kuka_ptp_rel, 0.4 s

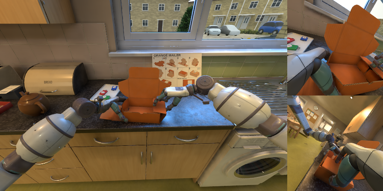R joints 83 49 -53 95 124 -59 -61, 720 -101 80, 3 51 -86, 4 86 51, 36, tips 21 20 153, 21 96 155, 9 56 78. L joints 60 44 -34 109 67 -47 52, 746 94 26, -3 -79 -62, -100 4 -1, 119, tips 18 18 147, 28 -140 143, 6 -139 151. Torso joints 427. Base. Head 0 34. Camera 228 0 489, 83 0 -56, 0 -100 0

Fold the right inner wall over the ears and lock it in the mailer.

R: PTP_REL {A1 2.11, A2 -1.18, A3 -2.37, A4 0.81, A5 -4.42, A6 0.52, A7 3.79}
R: GRIP(19.5)
R: SET_thumb({thumb_x -0.1, thumb_y 0.4, thumb_z 0.5})
R: SET_index({index_x -0.9, index_y 0.1, index_z -0.4})
L: PTP_REL {A1 0.00, A2 0.00, A3 0.00, A4 0.05, A5 -0.06, A6 -0.02, A7 0.06}
L: SET_index({index_x 0.0, index_y -2.5, index_z -0.2})
L: SET_middle({middle_x -1.1, middle_y -1.5, middle_z -0.3})
